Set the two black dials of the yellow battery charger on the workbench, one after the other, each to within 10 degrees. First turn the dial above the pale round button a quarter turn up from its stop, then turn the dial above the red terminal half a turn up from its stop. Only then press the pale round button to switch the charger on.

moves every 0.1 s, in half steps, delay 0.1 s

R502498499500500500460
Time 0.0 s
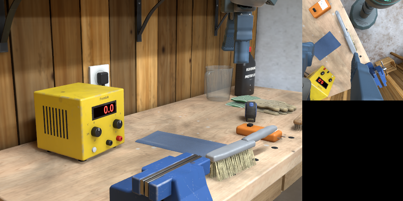C513 R550527458501600500506500400090e624404448

R500498500501500502460
R496500500500502504460
R484504499496504511460
R466510498494508520467
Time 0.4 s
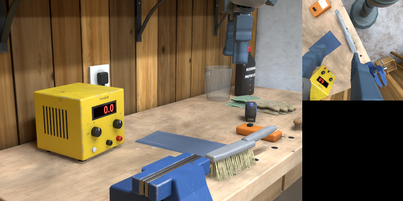C513 R549527458499600500505500400056e625404448

R445518500495514531500
R425524500495518540500
R411530500496520544500
R403536501500520547500
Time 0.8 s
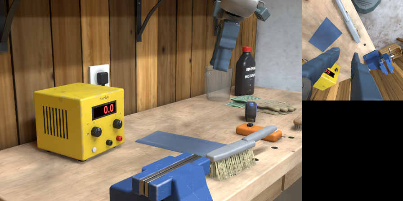C513 R537532458477597497496496400036e622405449

R405540500503520545500
R413538499508518540500
R418536499511518537500
R411542500515520537500
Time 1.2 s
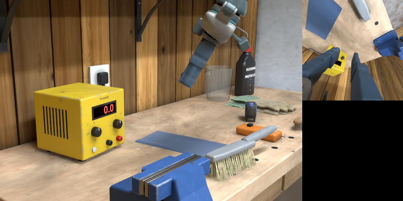C513 R519540458453588503485495401036e611410449

R402550504520522539500
R401554506527522538500
R405554509529522537500
R415552511530522537500
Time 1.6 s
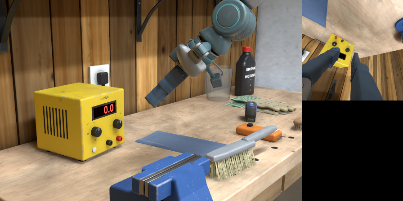C513 R497552459432569524470504405036e592422444

R422548512530522535500
R429546513528520531500
R434544515522518527500
R445538515515514522500
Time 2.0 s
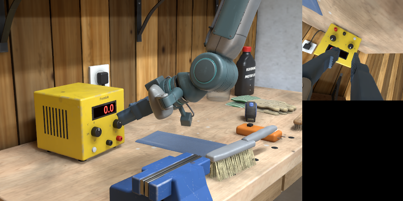C513 R481562462425547547454513412036e573443436

R458528513509510515500
R471518509507506510500
R481512507505504506500
R491506504503502505500
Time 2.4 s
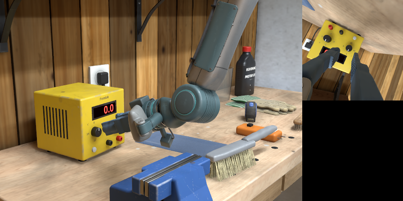C513 R472568465424536554447514417036e565459434

R495502503
hold
hold
hold
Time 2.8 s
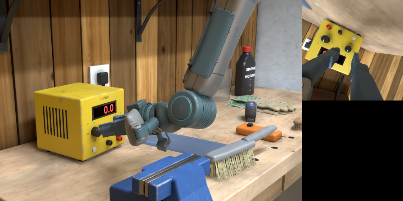C513 R471569465424534555446514417036e564462434

hold
hold
R504494500
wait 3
R494502507502500504500
R487508515504500505500
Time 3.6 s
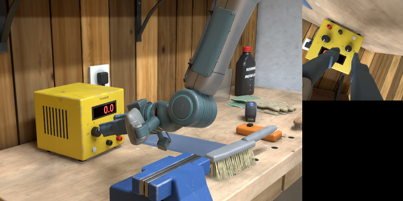C513 R471569465424534555446514417036e564461434

R475518527506500508500
R465520534508500512500
R469518532508500512500
R480508523507500510500
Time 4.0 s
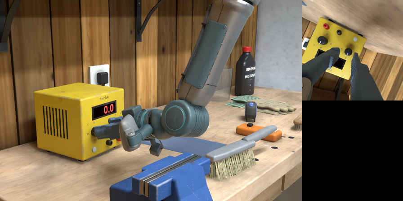C513 R466572470422528556445514418036e561470436

R491500513
R496498506502500504500
hold
hold
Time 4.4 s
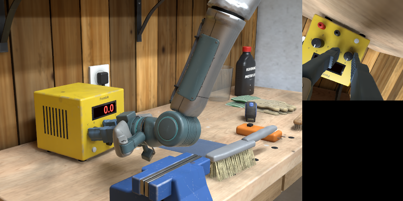C513 R463574473421523557445514418036e559475438

hold
R504496503500500500484
R504498503
hold
R504498503498500501500
